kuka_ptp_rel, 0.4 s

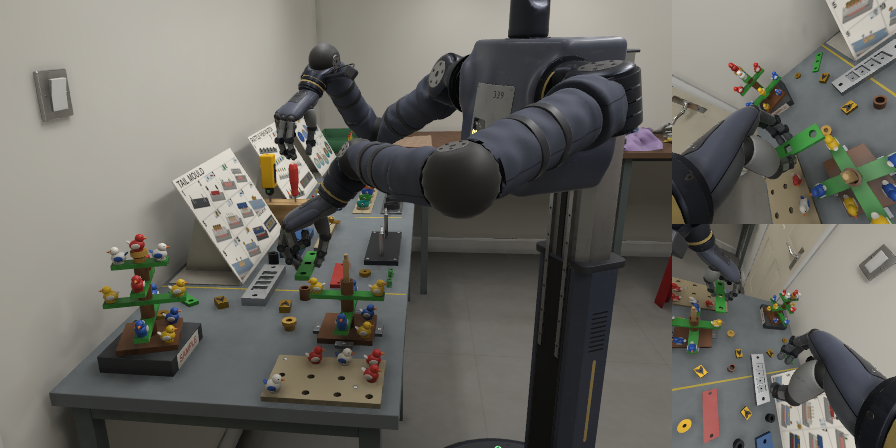R joints 23 58 7 131 76 -97 12, 420 -301 1131, 0 0 -100, 88 47 0, 38, tips 15 20 124, 24 73 125, 6 73 126, -10 41 66, -21 39 60. L joints 78 24 -95 112 41 -71 72, 483 -25 978, 0 0 -100, -91 42 0, 21, tips 15 -27 124, 24 -63 125, 7 -63 125, -10 -42 56, -22 -42 51. Torso joints 770. Base. Camera 717 947 1374, -28 -91 -31, -95 30 -3

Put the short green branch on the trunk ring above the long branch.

R: PTP_REL {A1 -0.14, A2 -0.08, A3 -0.09, A4 -0.03, A5 -0.19, A6 0.11, A7 -0.08}
R: GRIP(38.1)
L: PTP_REL {A1 0.11, A2 -4.05, A3 0.07, A4 10.25, A5 -1.73, A6 -10.20, A7 8.76}
L: GRIP(6.2)
SET_torso({t1 1.1})
